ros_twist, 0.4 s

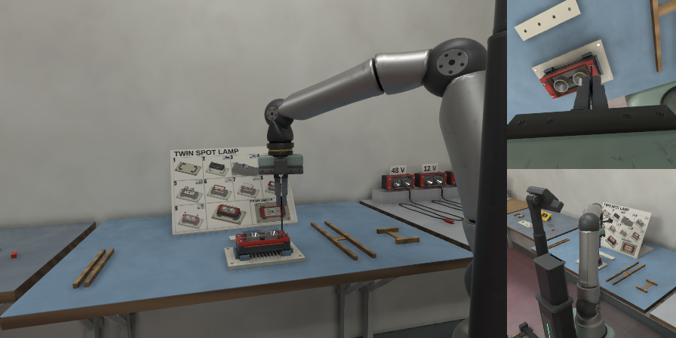R 379 296 139, 0 0 -100, -26 -97 0, 4. Base. Camera -338 483 318, 98 -16 -13, -16 -99 -3

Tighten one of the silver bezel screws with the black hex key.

twist: {linear: {x: 0.001, y: -0.001, z: -0.003}, angular: {x: 0.01, y: 0.00, z: -2.06}}
gripper: {position: 0.000}
cmd_vel: {linear: {x: 0.000, y: 0.000}, angular: {z: 0.000}}
